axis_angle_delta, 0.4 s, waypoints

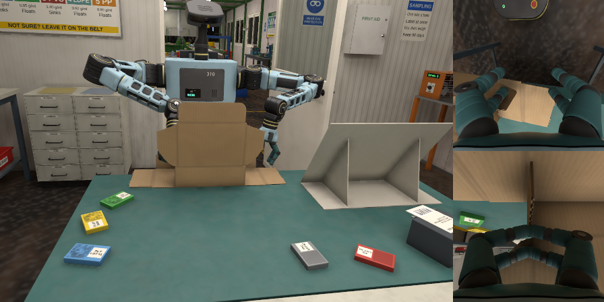R 525 -124 934, 69 0 -72, 0 100 0, 0, tips 19 -4 107, 19 6 108, -19 4 107, -19 -5 107. L 367 219 890, 5 -21 -98, 1 98 -21, 70, tips 18 43 129, 19 -43 129, -19 -43 129, -19 43 129. Base. Camera 1522 -133 1347, -93 17 -34, 16 99 4

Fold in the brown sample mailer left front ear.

right position: 0.1 0.0 -1.1; rotation: -0.81 -0.55 0.18 0.2; thumb: 0.0 1.4 -1.1; index: 0.0 -2.0 -2.1; middle: 0.0 -1.8 -1.9; ring: 0.0 1.9 -1.9
left position: 5.5 -3.3 -0.1; rotation: -0.01 0.98 -0.20 3.0; gripper: 7.0; thumb: 0.0 -0.1 0.0; index: 0.0 0.0 0.0; middle: 0.0 0.0 0.0; ring: 0.0 0.0 0.0
base: 0.0 0.0 0.0
